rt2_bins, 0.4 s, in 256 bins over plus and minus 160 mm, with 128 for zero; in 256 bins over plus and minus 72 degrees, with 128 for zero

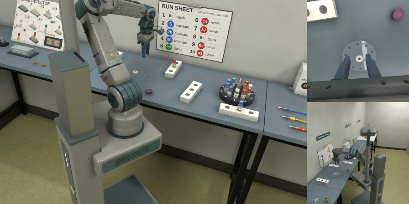R 384 342 997, 0 0 -100, -85 -53 0, 34. Base. Camera -390 -806 1651, 49 66 -57, 82 -57 5

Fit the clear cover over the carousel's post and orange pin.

0 106 163 68 128 128 113 177 128 128 128
